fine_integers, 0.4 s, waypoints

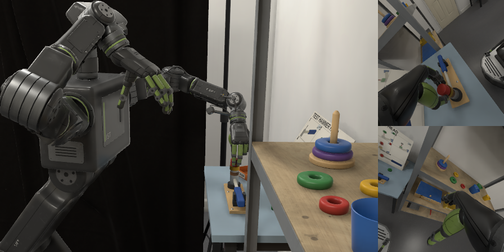R 270 -220 424, 0 0 -100, 100 -1 0, 96, tips 15 -12 123, 21 106 124, 4 106 125, -13 107 122, -28 104 102. L 428 333 116, -1 -1 -100, -30 95 0, 25, tips 16 -24 124, 24 -65 126, 6 -64 126, -10 -43 56, -22 -42 51. Base. Camera 591 -1173 636, -21 94 -25, 98 22 1
26993,-22040,42376,-22319,-22068,-5,9600,1496,-1206,12306,2111,10567,12423,395,10634,12532,-1254,10671,12162,-2815,10438,10222,42790,33327,11550,4740,-30993,65,2507,1577,-2443,12449,2396,-6462,12579,649,-6439,12564,-990,-4307,5573,-2169,-4158,5124,0,0,0

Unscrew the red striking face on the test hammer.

26914,-21995,42407,-22326,-22076,-10,9600,1492,-1200,12307,2113,10562,12425,393,10631,12533,-1256,10666,12164,-2816,10434,10224,42698,33419,11546,-475,-31379,-12,4273,1561,-1608,12465,2367,-7691,12562,642,-7689,12538,-990,-4157,5823,-2103,-4070,5203,-9,14,1
